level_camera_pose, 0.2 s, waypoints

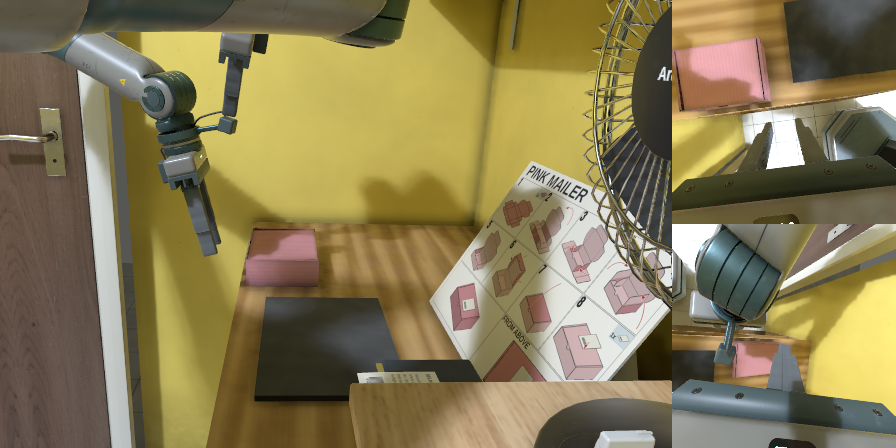R -183 94 969, -20 87 44, -3 -46 89, 0. L -204 321 890, 24 97 2, 9 0 -100, 41. Base. Camera 416, 1 30 96, 100 -5 0
R454523492480587544497454589000 L449580473524597502509500400041 B500500500

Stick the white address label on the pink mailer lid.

R455523492479587544497454589000 L454580465528596502497503400030
